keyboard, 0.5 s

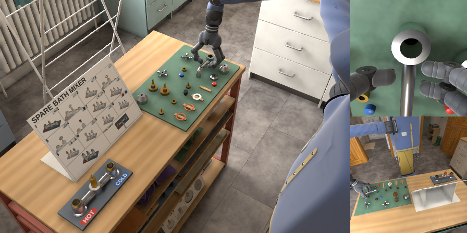R 140 1165 1393, -11 97 -20, 87 0 -49, 32, tips 0 -29 158, 15 26 160, -15 26 160. Base. Camera 1192, -1 74 67, 100 1 0

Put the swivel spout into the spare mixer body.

> d1 f1 x10 thumb 0 5 0 index 0 -4 0 middle 0 -4 0
